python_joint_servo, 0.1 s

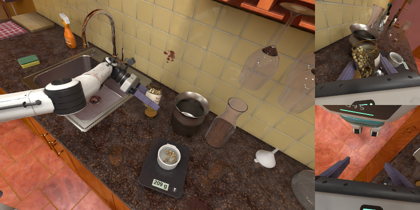R joints 132 4 -85 88 -48 97 -91, 300 54 304, 0 0 -100, 0 100 0, 128. L joints 96 19 110 73 138 94 -87, 581 585 115, 87 -24 -44, -4 -91 41, 70. Torso joints 369. Camera 565 48 677, 3 69 -73, 99 9 12
right.servo_j([2.305, 0.067, -1.492, 1.540, -0.836, 1.694, -1.590])
right.gripper.move(0.128)
left.servo_j([1.674, 0.339, 1.925, 1.278, 2.410, 1.641, -1.517])
left.gripper.move(0.070)
torso.move(0.369)

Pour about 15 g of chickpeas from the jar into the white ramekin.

right.servo_j([2.306, 0.068, -1.492, 1.542, -0.836, 1.693, -1.590])
left.servo_j([1.641, 0.385, 1.919, 1.312, 2.481, 1.622, -1.655])
left.gripper.move(0.066)
